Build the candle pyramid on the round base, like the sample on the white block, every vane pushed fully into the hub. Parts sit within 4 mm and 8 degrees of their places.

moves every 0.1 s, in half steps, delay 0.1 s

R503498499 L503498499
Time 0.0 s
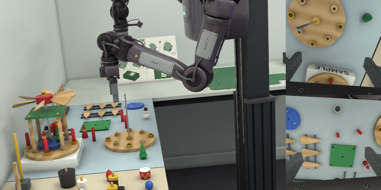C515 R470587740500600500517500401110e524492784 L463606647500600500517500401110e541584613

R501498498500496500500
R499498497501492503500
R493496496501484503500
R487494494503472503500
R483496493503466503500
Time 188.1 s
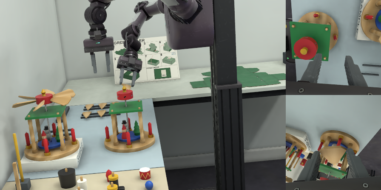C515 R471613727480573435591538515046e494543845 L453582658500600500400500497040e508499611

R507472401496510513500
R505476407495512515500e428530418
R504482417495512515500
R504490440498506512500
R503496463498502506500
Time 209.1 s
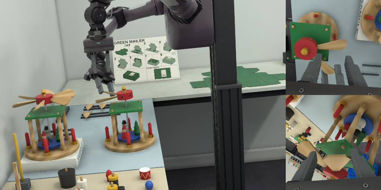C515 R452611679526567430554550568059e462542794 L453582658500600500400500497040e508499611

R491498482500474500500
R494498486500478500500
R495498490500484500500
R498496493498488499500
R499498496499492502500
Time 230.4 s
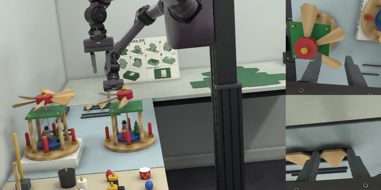C515 R447657807502577436600500503047e502547849 L453582658500600500400500497040e508499611

hold
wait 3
R501484498499500502500
R502466492499500504500
R509446473499498508500
R515434448499498510500
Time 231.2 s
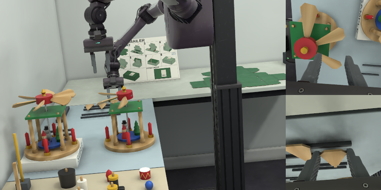C515 R448650804499576435600504503047e506544852 L453582658500600500400500497040e508499611

R521434427499500510500
R526442414497500510500
R526450407498500508500
R526454405498500508500
R526456405499500508500
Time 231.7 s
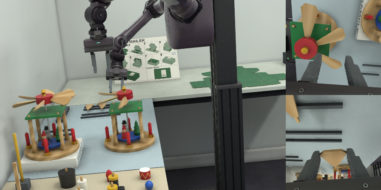C515 R454635781493575434599512503047e515539856 L453582658500600500400500497040e508499611

R528458406499498508500
R529460404499498508500
R527462404499500508500e475504492
R527464402499500510500
R527464404499500510500
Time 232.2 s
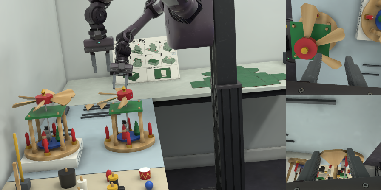C515 R461624754487574434598521504047e511540854 L453582658500600500400500497040e508499611

R529464404499500510500
R529464404498502512500
R529464404500502515500
R527464404501502517500e432528455
R525466403500502519500e426530443
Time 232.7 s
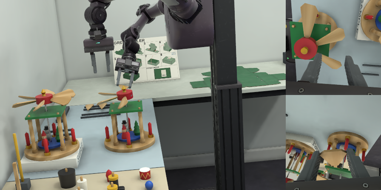C515 R468614727477572434594533502047e497547846 L453582658500600500400500497040e508499611

R524468405500504521500e428538429
R519472407501504523500e431544419
R514480416501504521500e439542415
R506488437500504515500e459530432
R501496463
